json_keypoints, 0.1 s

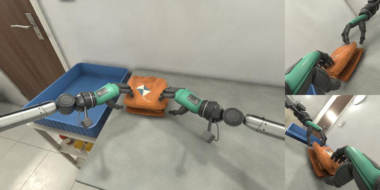R 533 -82 855, 40 50 -77, 49 59 64, 52, tips 15 13 124, 21 81 125, 4 80 125, -13 81 122, -27 82 109. L 563 90 846, 37 -48 -80, -48 64 -60, 53, tips 15 -13 125, 21 -81 125, 4 -81 125, -12 -81 122, -27 -83 109. Base. Head 2 32. Camera 191 3 1237, 72 3 -69, 3 -100 -1
{"right": {"points": [484.8, -141.9, 947.1, 515.6, -103.9, 831.7, 551.1, -61.1, 877.9], "thumb": [15.1, 13.2, 124.5], "index": [20.8, 80.6, 125.4], "middle": [3.8, 80.3, 125.1], "ring": [-12.8, 80.9, 121.5], "little": [-27.5, 82.5, 109.3]}, "left": {"points": [518.8, 146.9, 941.6, 545.7, 113.3, 823.7, 580.7, 66.4, 867.8], "thumb": [15.1, -12.7, 124.6], "index": [20.7, -80.9, 125.3], "middle": [4.1, -81.1, 125.0], "ring": [-12.3, -80.9, 121.9], "little": [-27.2, -82.9, 108.9]}, "base": [0.0, 0.0, 0.000], "head": [0.031, 0.551]}

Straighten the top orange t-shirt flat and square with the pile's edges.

{"right": {"points": [482.7, -143.4, 948.5, 513.5, -105.2, 833.2, 548.7, -62.7, 879.0], "thumb": [15.2, 12.6, 124.6], "index": [20.8, 80.5, 125.4], "middle": [3.7, 80.2, 125.1], "ring": [-12.7, 81.2, 121.5], "little": [-27.4, 82.7, 109.3]}, "left": {"points": [517.2, 149.3, 943.5, 544.2, 115.6, 825.7, 579.0, 68.9, 869.6], "thumb": [15.2, -12.9, 124.7], "index": [20.7, -80.3, 125.2], "middle": [3.9, -81.1, 124.9], "ring": [-12.4, -81.4, 121.9], "little": [-27.1, -83.0, 108.8]}, "base": [0.0, 0.1, 0.000], "head": [0.034, 0.554]}
